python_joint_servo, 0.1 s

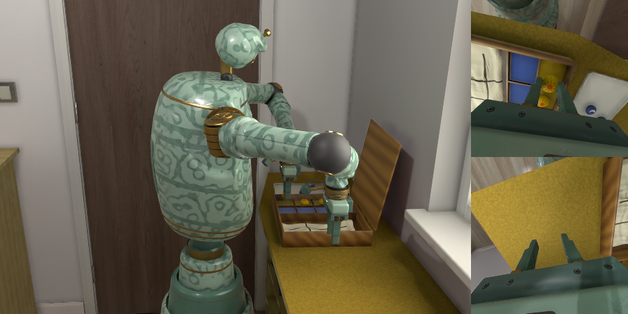R joints 108 50 -124 127 -122 77 -124, 369 -215 138, 0 1 -100, 0 100 1, 46. L joints 87 56 -118 136 -146 83 -117, 296 223 76, 0 0 -100, 0 100 0, 30. Torso joints 324. Base. Camera 55 -1457 808, 3 94 -33, 100 -3 0
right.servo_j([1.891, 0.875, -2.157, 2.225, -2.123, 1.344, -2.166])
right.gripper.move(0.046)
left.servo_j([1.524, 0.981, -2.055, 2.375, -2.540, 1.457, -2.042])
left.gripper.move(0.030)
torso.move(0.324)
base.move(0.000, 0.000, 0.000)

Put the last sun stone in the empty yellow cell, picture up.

left.servo_j([1.468, 0.963, -2.067, 2.337, -2.582, 1.413, -2.015])
left.gripper.move(0.040)
